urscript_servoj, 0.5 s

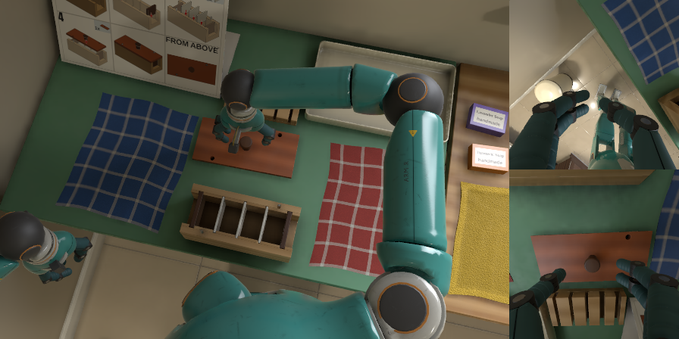R joints 94 51 -87 95 90 -73 3, 492 -137 78, 1 0 -100, 49 87 0, 73, tips 0 -50 146, 12 40 147, -12 40 147. L joints 60 81 -41 136 -89 95 -4, 324 269 158, -2 4 -100, 30 -95 -4, 13, tips 0 16 145, 12 -15 146, -12 -15 147. Torso joints 464. Base. Camera 86 -32 1121, 30 -9 -95, -32 -95 -1
servoj([1.6443, 0.8948, -1.5239, 1.6594, 1.5688, -1.2793, 0.0583]) # right
rq_move(108) # right
set_thumb([0.000, -0.050, 0.146]) # right
set_index([0.012, 0.040, 0.147]) # right
set_middle([-0.012, 0.040, 0.147]) # right
servoj([1.0480, 1.4160, -0.7234, 2.3720, -1.5556, 1.6650, -0.0739]) # left
rq_move(228) # left
set_thumb([0.000, 0.016, 0.145]) # left
set_index([0.012, -0.015, 0.146]) # left
set_middle([-0.012, -0.015, 0.147]) # left
set_torso([0.464])
set_base([0.000, 0.000, 0.0000])

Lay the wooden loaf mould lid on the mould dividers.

servoj([1.6388, 0.8991, -1.5234, 1.6578, 1.5710, -1.2779, 0.0611]) # right
rq_move(168) # right
set_thumb([0.000, -0.030, 0.146]) # right
set_index([0.012, 0.028, 0.147]) # right
set_middle([-0.012, 0.028, 0.147]) # right
servoj([1.0480, 1.4149, -0.7243, 2.3717, -1.5562, 1.6657, -0.0733]) # left
rq_move(227) # left
set_index([0.012, -0.014, 0.147]) # left
set_middle([-0.012, -0.014, 0.147]) # left
set_base([0.000, 0.000, -0.0004])
